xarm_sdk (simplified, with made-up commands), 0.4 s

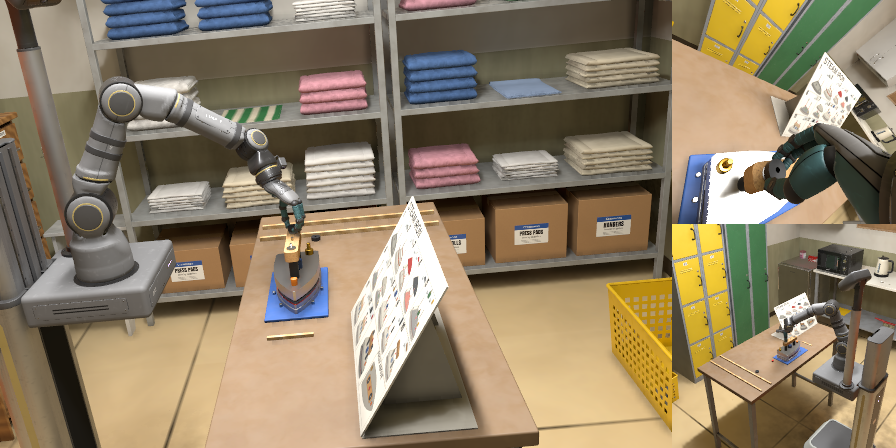R 505 51 156, -1 1 -100, 68 -74 -2, 19, tips 13 22 104, 21 53 106, 5 53 105. Base. Camera 641 -1437 728, -2 93 -36, 100 -1 -9
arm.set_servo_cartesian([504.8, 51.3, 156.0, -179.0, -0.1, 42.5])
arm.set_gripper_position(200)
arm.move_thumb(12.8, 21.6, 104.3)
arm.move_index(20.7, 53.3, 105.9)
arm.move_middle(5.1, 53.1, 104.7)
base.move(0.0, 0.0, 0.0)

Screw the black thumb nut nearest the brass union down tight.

arm.set_servo_cartesian([504.6, 53.2, 156.8, -180.1, 0.0, -18.7])
arm.set_gripper_position(40)
arm.move_thumb(17.5, 34.9, 100.3)
arm.move_index(18.9, 44.9, 103.4)
arm.move_middle(5.4, 47.9, 102.9)
base.move(0.0, -0.1, 0.0)
